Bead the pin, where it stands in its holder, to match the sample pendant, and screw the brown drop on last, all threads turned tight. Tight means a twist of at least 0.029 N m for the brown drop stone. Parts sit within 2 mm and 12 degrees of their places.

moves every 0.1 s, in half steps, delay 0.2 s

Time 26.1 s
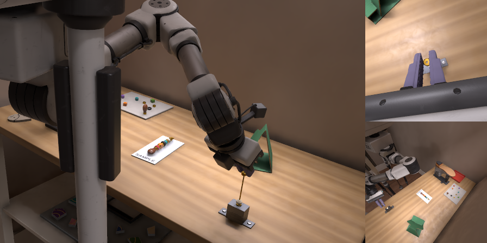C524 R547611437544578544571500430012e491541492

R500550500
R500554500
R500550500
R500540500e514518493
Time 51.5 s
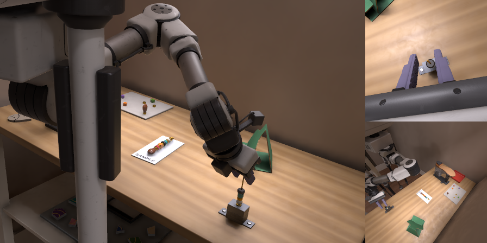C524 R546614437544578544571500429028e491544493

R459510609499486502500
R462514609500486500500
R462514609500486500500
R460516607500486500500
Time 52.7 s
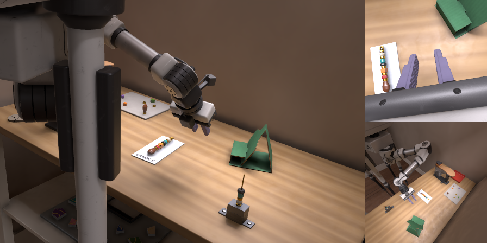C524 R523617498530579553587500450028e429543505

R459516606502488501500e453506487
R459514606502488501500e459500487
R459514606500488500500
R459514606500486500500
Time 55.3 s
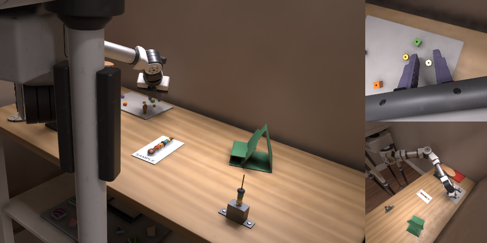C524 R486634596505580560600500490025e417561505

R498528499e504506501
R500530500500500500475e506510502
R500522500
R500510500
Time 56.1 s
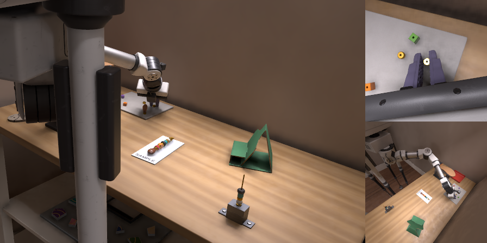C524 R486640596506580560600500490012e418563506

hold
R500488500
R501474496
R509454476500502500500
R520446451500506500500
R531454425500510500500
R539472405498512499500
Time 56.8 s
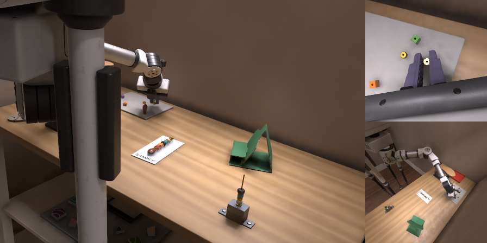C524 R486635594506580560600500490012e417560505

R544484394498514499500
R545486392498514499500
R544486391500514500500e489474491
R545484392500514500500e499474494
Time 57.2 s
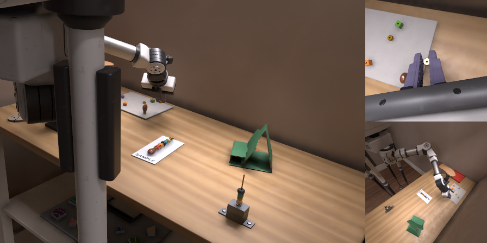C524 R493628577511580560598500482012e412553503

R542484392500514500500e504474495
R545486392498514499500
R544486394498514499500
R545484392497514500500
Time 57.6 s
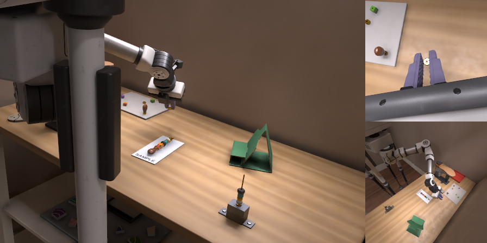C524 R502625555516579559596500473012e411548501

R544484391499514502500
R544484391500514500500e530482507
R542486392500514500500e538484508
R544484394500514500500e544486510
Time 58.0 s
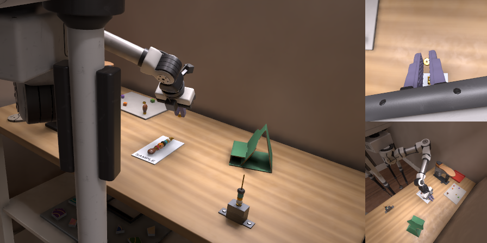C524 R511622534522580556593500464012e414546502

R545486392500514500500e552490512
R545484392498514499500e558490512
R544486391498514499500e566492511
R544484391499514502500
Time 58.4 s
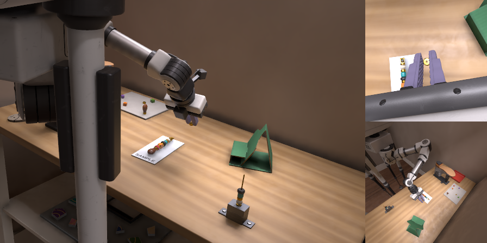C524 R520618512527579554589500455012e422543504

R544484391499516502500
R544484391500516500500
R542484392498514499500
R544484391500514500500e604492493
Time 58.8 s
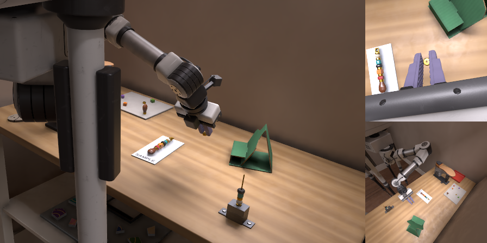C524 R529615490532580551584500446012e437541506

R544484391500514500500e608488486
R544484391500514500500e612490478
R541484391498514499500e608494470
R542486392500514500500
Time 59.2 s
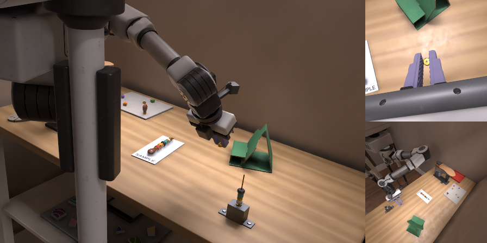C524 R537612469537579548578500438012e457540504

R540490398500512500500
R537494408500508500500
R525498432
R516500456498502499500
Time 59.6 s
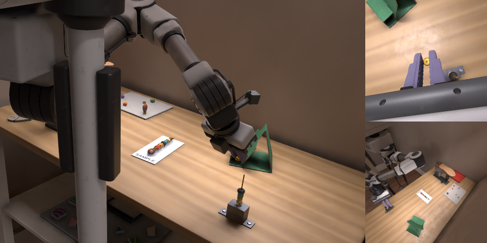C524 R546609448542579544572500431012e479539497

R508502481
hold
hold
hold
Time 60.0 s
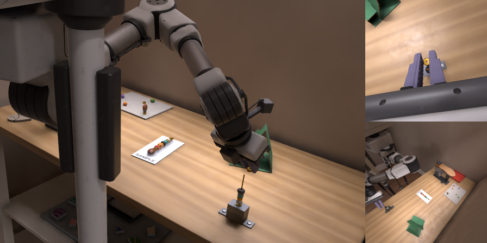C524 R550609437543579543571500430012e490540492

R493500496
R484502494
R482502493
R488504495
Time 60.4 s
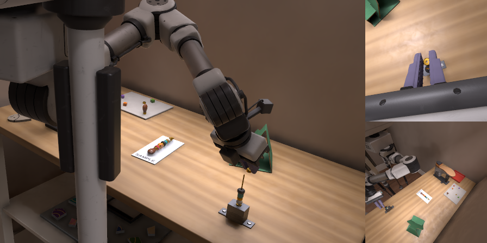C524 R549609437543579543571499429012e490540492

R494504498
R497506500
R500508500
R500512500
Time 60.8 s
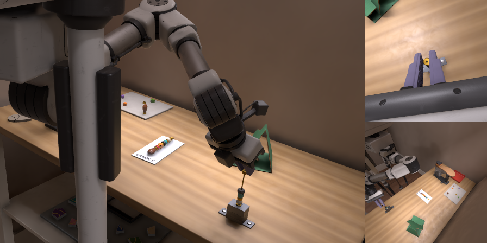C524 R547610436543579543571500429012e490540492

R500518500
R500524500
R500532500
R500538500
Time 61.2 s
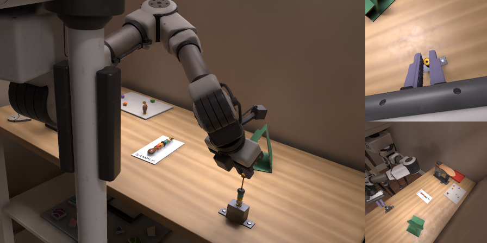C524 R547613436543579543571500430012e491541492

R500534500
R500526500499500502515
R500514500
R500506500500500500500
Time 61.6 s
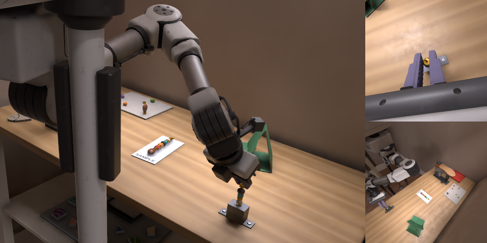C524 R547620436543579543571500430012e493545492

hold
R498502499
hold
hold
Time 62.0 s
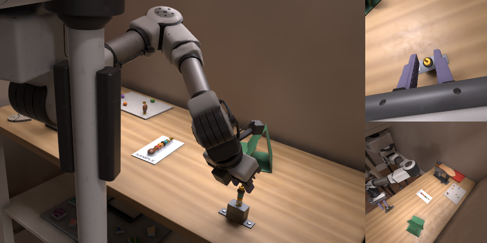C524 R547621436543580543571500430027e493546492

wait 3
R500486500
R502470501
R500444503
R495428509500496500500
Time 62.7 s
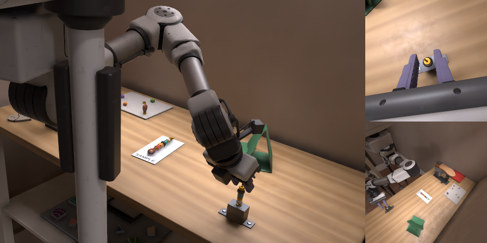C524 R547619436543580543571500430027e493546492

R477442541500484500500
R460472576500470500500e435476529
R447500602500462500500
R443508606500460500500
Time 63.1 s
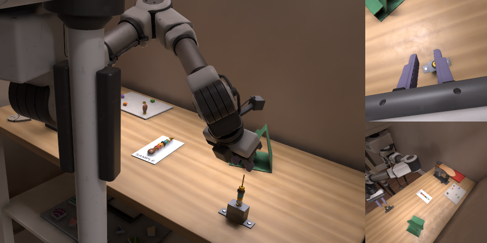C524 R544608441540580545576500434027e488540493

R442512605500458500500
R442512605500458500500
R440514604500458500500
R440514604500458500500
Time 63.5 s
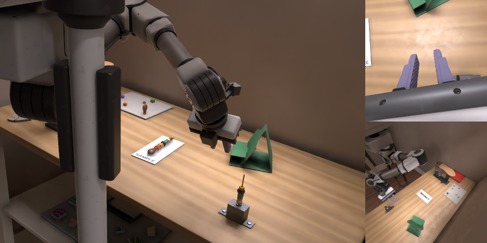C524 R533610462526580554591499458027e471539501

R441512602502460501500
R441512602502460501500
R441512602500458500500
R441512602500458500500
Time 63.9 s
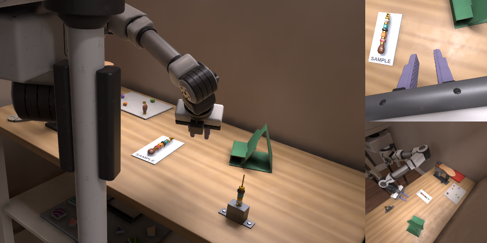C524 R520612482509580560599499485027e453540505

R441512602500458500500
R443512601500460500500
R441512599500460500500
R441512599500460500500
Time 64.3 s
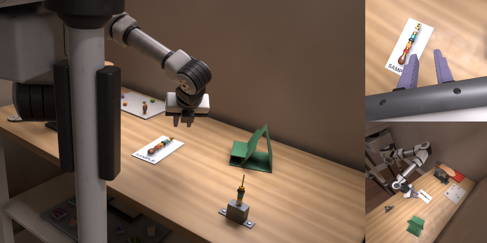C524 R509615502492580559599499514027e438541506

R441512599500458500500
R441512599500458500500
R442512598502460501500
R441512596502460501500
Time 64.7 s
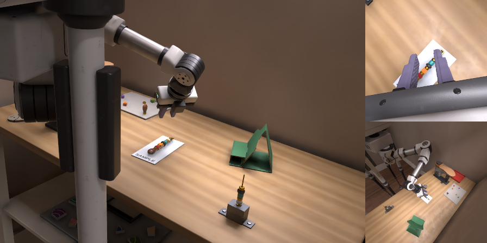C524 R497617522476580554591500542027e427543505

R442512598500460500500
R442512598500458500500
R444512596500460500500
R443512593502460501500
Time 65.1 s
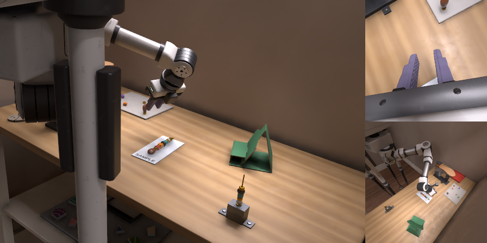C524 R485620542461581545576500565027e423546505

R444510596502460501500
R444512596502460501500
R445512595501460498500
R446512593501460498500
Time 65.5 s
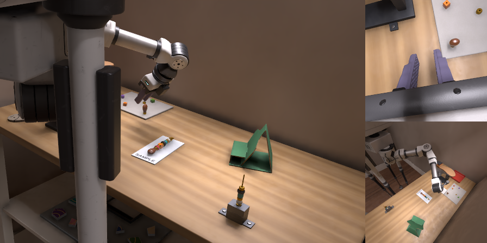C524 R473622561450580532554501584027e424551506

R446512596501460498500
R449514596502462501500
R455526582502466501500
R466538563502472501500
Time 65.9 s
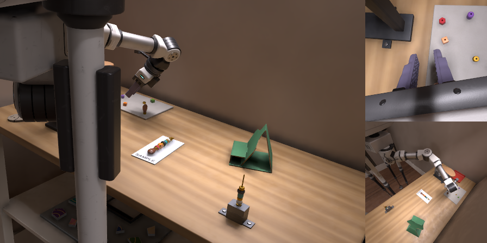C524 R462625580443581516528501596027e431558508

R479542537502484501500
R494534516
R502520504
hold
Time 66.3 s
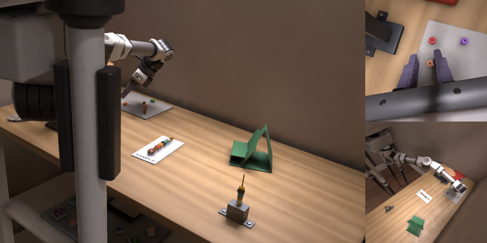C524 R455632591441581506511501599027e447568509

hold
hold
R502508501
R503518500
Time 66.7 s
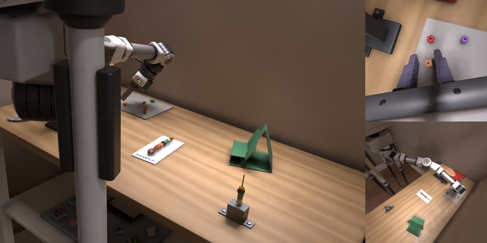C524 R456634591441580507512500599027e448570509

R504528498
R501528498500500500473
R501520498
R500510500
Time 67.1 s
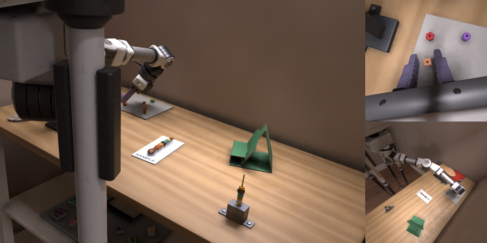C524 R456638591441580507512500599027e449571509

hold
hold
hold
hold
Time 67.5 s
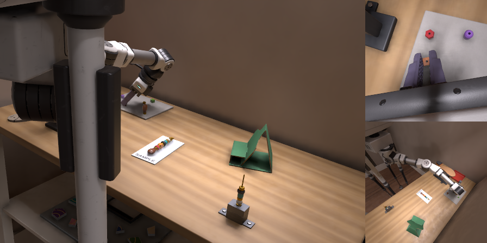C524 R456639591441580507512500599012e450573509

R501490498
R504476495501502498500
R512456482501510498500
R523446462500518500500
R537456437497528500500
R546474419497534500500
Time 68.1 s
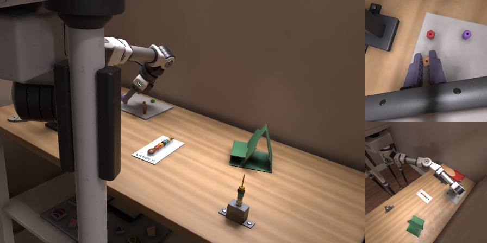C524 R457635589441581509514499599012e445569510

R553486411498538499500
R554488410498540499500
R553488411498540499500
R554488413499538502500
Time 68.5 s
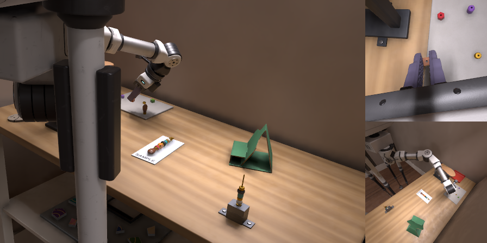C524 R466628575445580522536500593012e431558508

R557488412499538502500
R558486411498540499500
R556486411498540499500
R556486411498540499500
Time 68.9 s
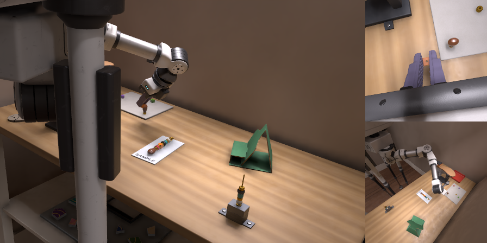C524 R477625558452580536560500580012e425552506

R556488411499540502500
R557486409499540502500
R557486409500538500500
R557486409498538499500
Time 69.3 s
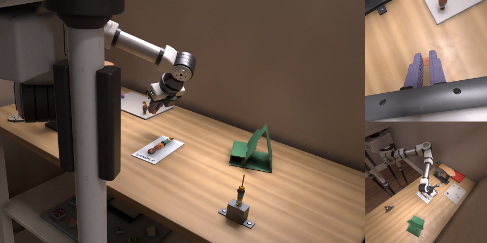C524 R488623540464580548580500560012e424547505

R557486409498540499500
R557488409499540502500
R557488409500540500500
R557488409500538500500
